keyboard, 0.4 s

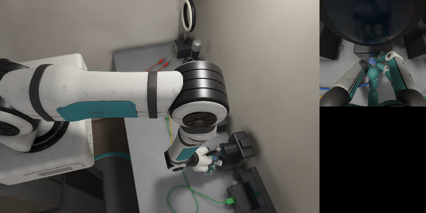R 236 887 249, 72 67 18, -40 61 -68, 20, tips 0 16 125, 16 -4 144, 7 15 142, 13 -17 91, -17 -4 144. Base. Camera 936, 0 87 50, 100 0 0

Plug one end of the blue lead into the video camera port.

> d1 z12 index 5 -5 0 middle 7 9 0 little -8 -3 1
